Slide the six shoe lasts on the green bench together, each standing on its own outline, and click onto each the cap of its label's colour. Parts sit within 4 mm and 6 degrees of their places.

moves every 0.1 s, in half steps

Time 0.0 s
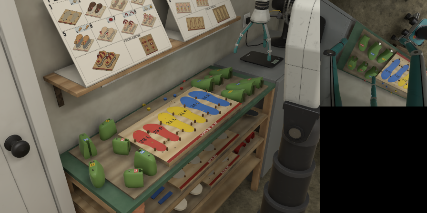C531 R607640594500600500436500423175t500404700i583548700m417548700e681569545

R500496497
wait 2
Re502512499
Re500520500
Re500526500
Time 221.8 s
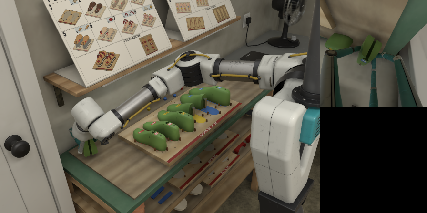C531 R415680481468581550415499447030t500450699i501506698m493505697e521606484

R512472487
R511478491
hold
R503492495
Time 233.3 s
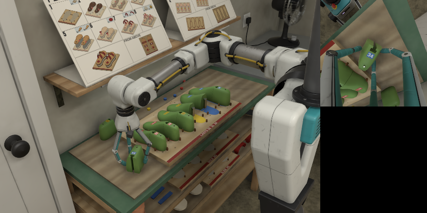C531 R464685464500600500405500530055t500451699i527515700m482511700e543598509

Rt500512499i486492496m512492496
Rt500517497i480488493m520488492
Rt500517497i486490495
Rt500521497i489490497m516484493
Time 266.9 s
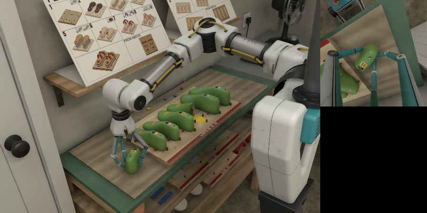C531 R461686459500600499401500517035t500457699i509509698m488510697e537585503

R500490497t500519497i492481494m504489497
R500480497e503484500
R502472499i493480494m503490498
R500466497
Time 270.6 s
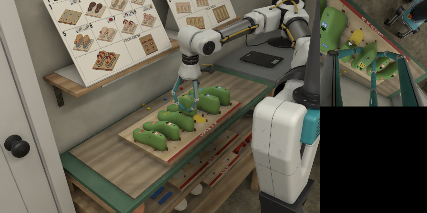C531 R519661508496600503445501416035t500456699i509508698m486508698e610577526

hold
R499496498
hold
hold
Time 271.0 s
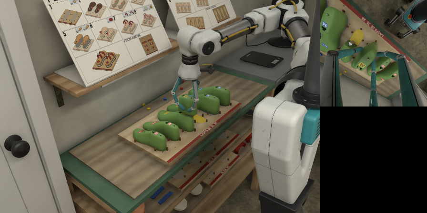C531 R519661508497600503445501416035t500456699i509508698m486508698e610577526

R500496497
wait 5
R504498502
R511500507
R521504519501500502500
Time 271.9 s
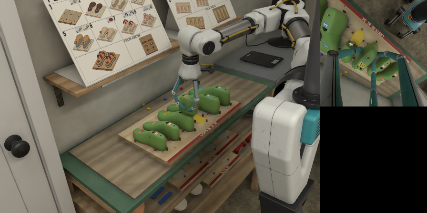C531 R520661509497600503445501416035t500456699i509508698m486508698e611578526

R533506530
R543510542501498502500
R550512547
R549514548
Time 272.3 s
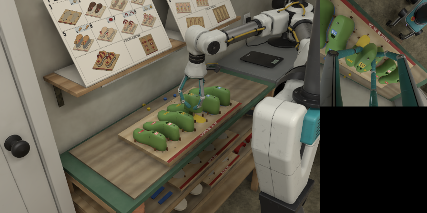C531 R526663516496600503446501416035t500456699i509508698m486508698e619581525

R542514543
R530516532503500500500e539512493
R518516521e525508495
R506514510e512502498
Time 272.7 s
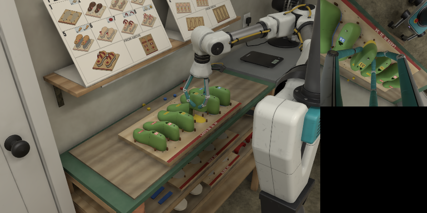C531 R531666522496600504446501416035t500456699i509508698m486508698e625583524

R501512504
R497510503
R497508500
R499506498
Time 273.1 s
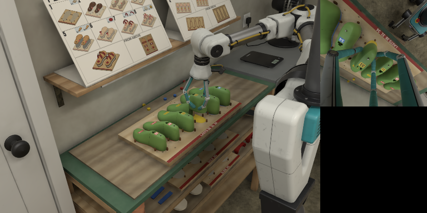C531 R531669523496600504446501416035t500456699i509508698m486508698e625583524

R500504497
R500502497
R500502497
hold
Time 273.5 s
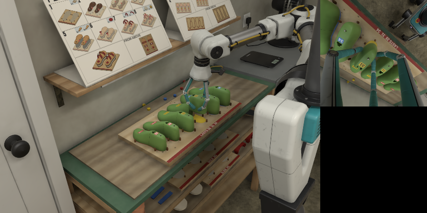C531 R531670523496600504446501416035t500456699i509508698m486508698e625584524

hold
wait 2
R499498496
R500502497
R500508497
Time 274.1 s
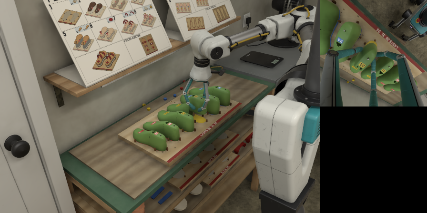C531 R531670523496600504446501416035t500456699i509508698m486508698e625584524

R500514497t500522496i496484496m501489498
R500522497
R502530496
R502534496
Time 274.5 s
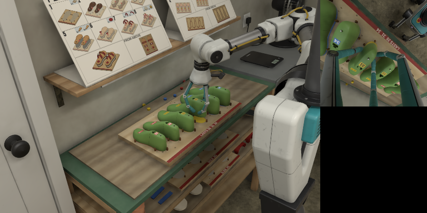C531 R531674523496600504446501416035t500456699i509508698m486508698e624585525

R502534496
R502530496
R502524496
R500516497
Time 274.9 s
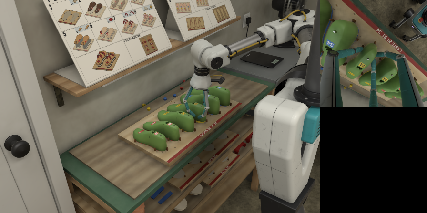C531 R531680523496600504446501416035t500456699i509508698m485508698e624587525

R500510497t500516497i495491497m502493498
Rt500505499i499496499m501497499
Rt500499500i501500500m499500500
Rt500499500i502500500m499500500
Rt500499500i503500500m498501500
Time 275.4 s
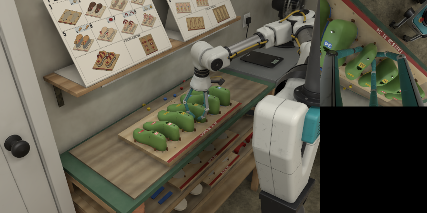C531 R531681523496600505446501416038t500454699i509509698m485509698e624588525

R500498497t500498500i503501500m497501500
Rt500495500i508503500m492504500
Rt500489501i518509501m482510501
Rt500485501i527513502m476514502
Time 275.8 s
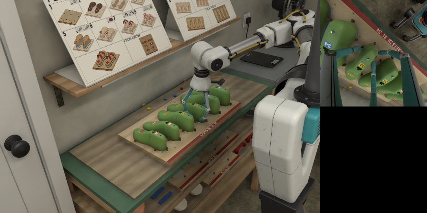C531 R531681523496600505446501416063t500445699i522515699m472516698e624588525

Ri526513501m479512501
Rt500495500
Rt500501500
Rt500503500
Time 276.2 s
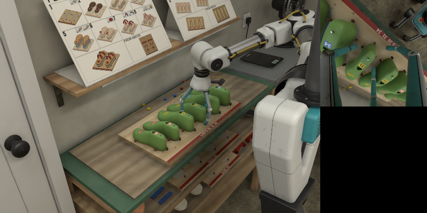C531 R531681523496600505446501416096t500438700i544525699m456525699e624588525

Rt500504500
Rt500504500
Rt500505500
Rt500505500
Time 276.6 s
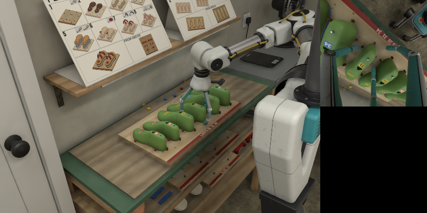C531 R531681523496600505446501416092t500444700i544525699m456525699e624588525

Rt500505500
Rt500504500
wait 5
R502498499
hold
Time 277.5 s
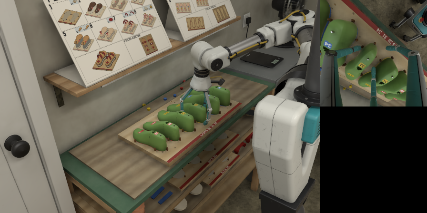C531 R531681523496600505446501416089t500448700i544525699m456525699e624588525

hold
hold
hold
R502496499
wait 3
R499494498
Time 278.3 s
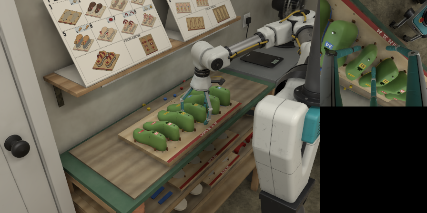C531 R531681523496600505446501416089t500448700i544525699m456525699e624588525

R499490498
R500478497
R500466497
R503448495
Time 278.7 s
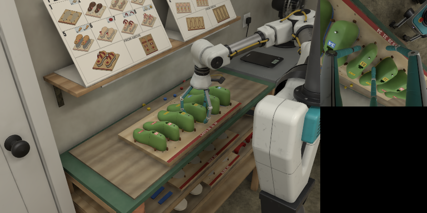C531 R531679523495600505446501416089t500448700i544525699m456525699e624587525

R508436491
R511430485e523476493
R517434480
R517448480
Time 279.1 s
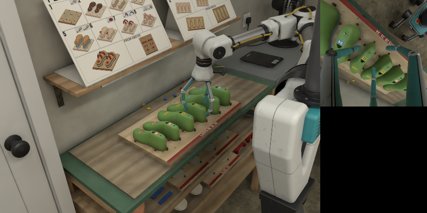C531 R532670522495600505446501416089t500448700i544525699m456525699e627584524

R517462483
hold
hold
R502494496
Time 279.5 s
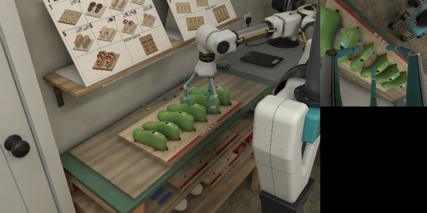C531 R535664520495600505446501416089t500448700i544525699m456525699e629583523

hold
hold
Rt500507502i498499502m502499502
Rt500537507i488495507m511494507
Rt500572503i471488512m527484513
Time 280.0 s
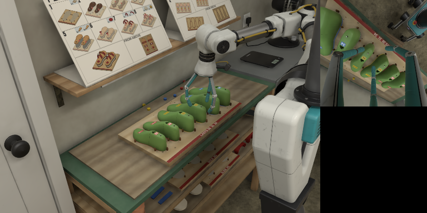C531 R535664520496600505446501416066t500471705i538523704m461522704e629583523

Rt500597486i461484511m536478511
Rt500592467i463484506m535479505
Rt500554473
Rt500525482i488494499
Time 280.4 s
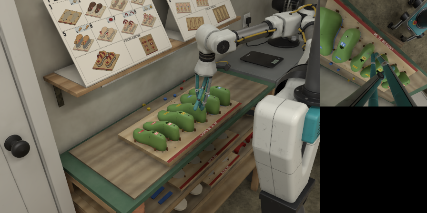C531 R535664520496600505446501416044t500572679i502509714m495500713e629583523

Rt500503497i501500500m504499499
Rt500487509i495494490m508498490
Rt500455522i505496466m496505468
Rt500438522i511499442m488510445
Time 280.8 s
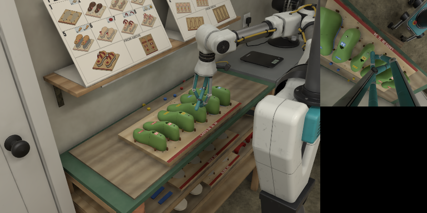C531 R535664520496600505446501416029t500547692i495505692m506493689e629583523

Rt500443513i515502444m481514453
Ri514503467m484512476
Rt500473508i503504485m497507489
Rt500493501i504502496m496504494
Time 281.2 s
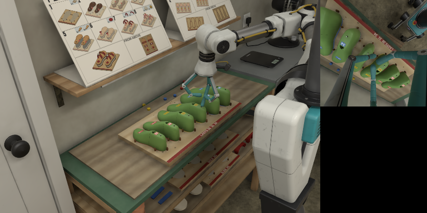C531 R535664520496600505446501416008t500503699i512508648m488505652e629583523

Rm497503494
R499498496501496502500
R499498496503492503500
R496498495504482505500m500500499
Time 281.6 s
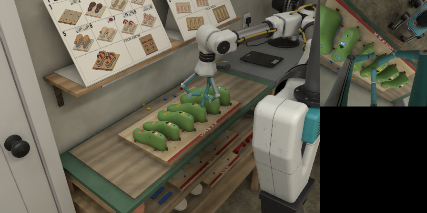C531 R535664520495600505448501415009t500500699i514508646m486508646e630583523

R493498498511470507500
R484498500515456508500
R475500505520446512500
R458502515525440510500
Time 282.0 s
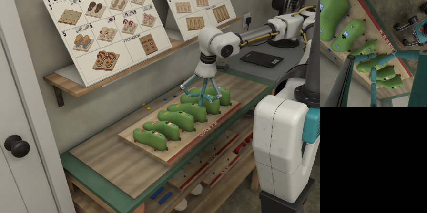C531 R532664520489599510466506406009t500500699i514508646m486508646e631584522

R438508526529438512500e482504507
R417510539532440512500
R404512548533440511500
R398516553535442510500
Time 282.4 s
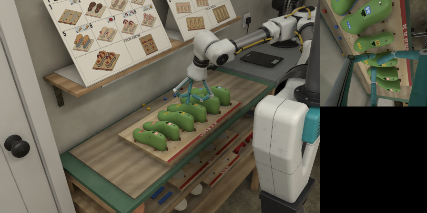C531 R520665527478596520498520402009t500500699i514508646m486508646e626585524

R395524555536442506500
R393534557537442503500
R392542555537440500500e425516514
R393550557537440497500e421518512
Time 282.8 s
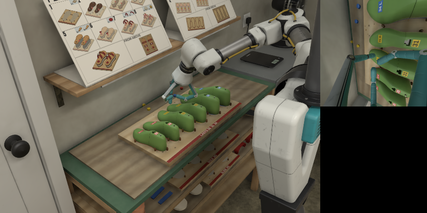C531 R500671538467590530532540414009t500500699i514508646m486508646e614587527

R395556555536442496500e418520509
R401556553535446494500
R411552547532452494500
R429544537525462495500
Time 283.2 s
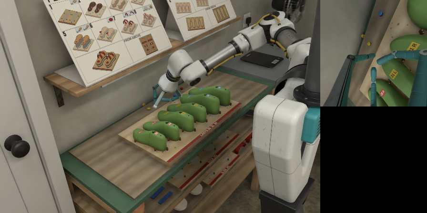C531 R484680547461585535556552436009t500500699i514508646m486508646e601590528

R451532526519474497500
R470518515
R487508506506494500500
hold
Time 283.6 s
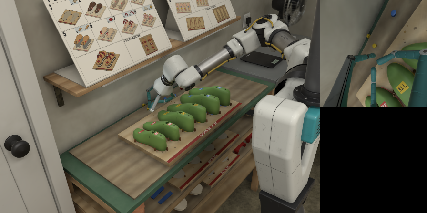C531 R479683550459583537562555444009t500500699i514508646m486508646e595592528

hold
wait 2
R503500503
R503504510501500502500
R505510522504500502500
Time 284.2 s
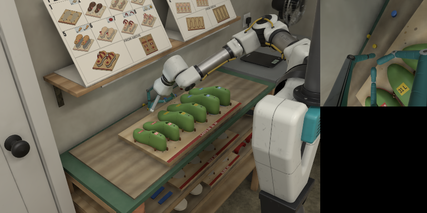C531 R479684550458583537562555444009t500500699i514508646m486508646e595592528

R506514529
R506518529504500502500
R505520525503500503500
R503522513503500503500
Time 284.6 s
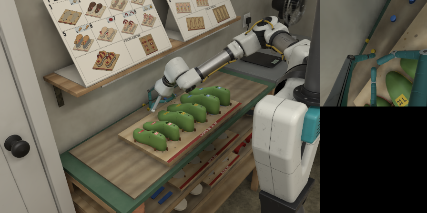C531 R480687555458582538561557445009t500500699i514508646m486508646e596594528

R501522507
R500518500
R499512498
R496504501
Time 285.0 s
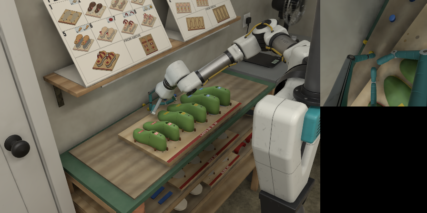C531 R480690556457582539560558445009t500500699i514508646m486508646e596597528

R494500505
R488498510
R482498513
R482498513
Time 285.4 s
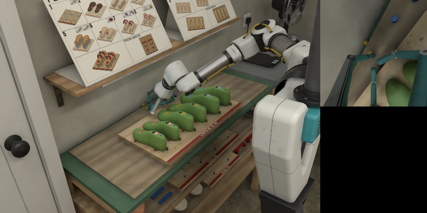C531 R478691558457581539560558445009t500500699i514508646m486508646e594597528

R485496510
R493494504
R499490498
R505486493
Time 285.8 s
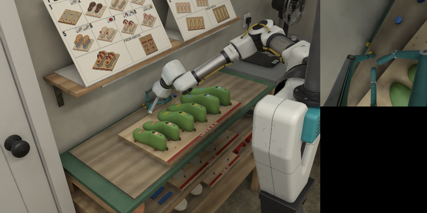C531 R476690560457581539560558445009t500500699i514508646m486508646e593597527

R508480488501500502500
R507472484504500505500
R503468482506500508500
R500470484506500508500
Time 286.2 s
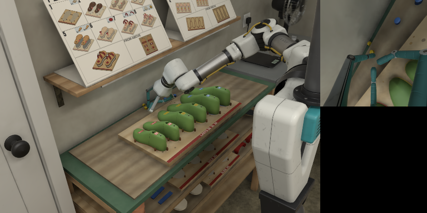C531 R477687558455580540559560446009t500500699i514508646m486508646e595596528

R497476487506500508500
R497482490
R498490494
Re500496500
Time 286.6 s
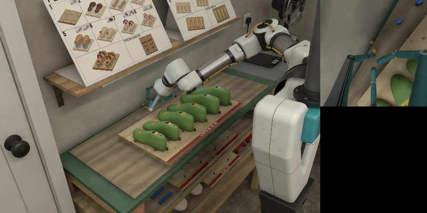C531 R476684557453577542557563448009t500500699i514508646m486508646e597597528

hold
hold
hold
hold
R497500503
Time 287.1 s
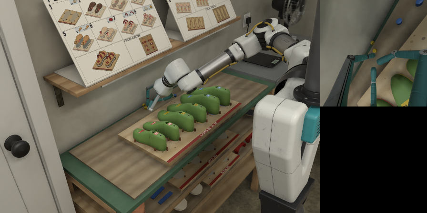C531 R476684557453577542557563448009t500500699i514508646m486508646e597596528

R494504508
R490510516
R488516520
R488522520
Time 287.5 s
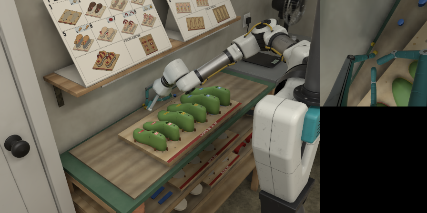C531 R475685559453577542557563448009t500500699i514508646m486508646e595597528

R490526516
R495524510
R497518503
R499512498
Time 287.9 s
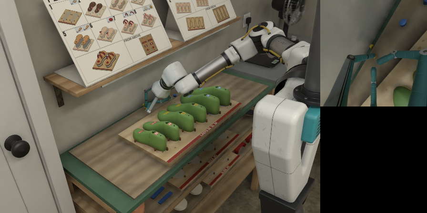C531 R474689562453577542557563448009t500500699i514508646m486508646e593599527

hold
R496506493
R488506489502500499500
R476506478
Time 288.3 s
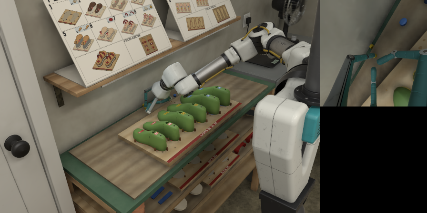C531 R474690561453577543557564448009t500499700i514508646m486508646e593599527

R463506466
R451504452500500500500t500502500
R442504441
R436504434t500504499
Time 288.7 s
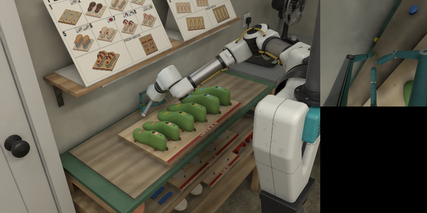C531 R467690556453577543557564448010t500497701i514508646m486508646e586601526

R433504428500500500500e434508488
R432504424t500505499e432508485
R434504422t500505499e430508483
R433504421t500506499e433510480
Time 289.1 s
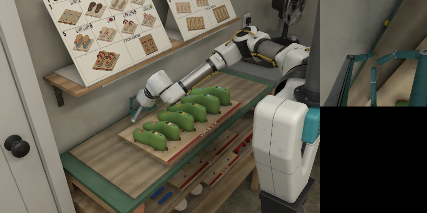C531 R457690545452576544557564449009t500498701i514508646m486508646e576602524

R433506421t500505498e431512477
R433506421t500505498e427512473
R431506419t500505498
R433506421
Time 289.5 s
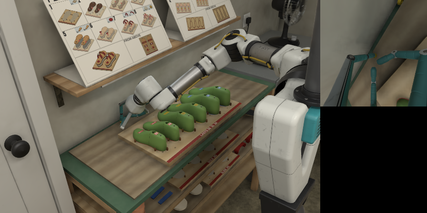C531 R446690534453576544557564449009t500500700i514508646m486508646e564603520

R431506419
R433506421t500505498
R434506420
R437506420
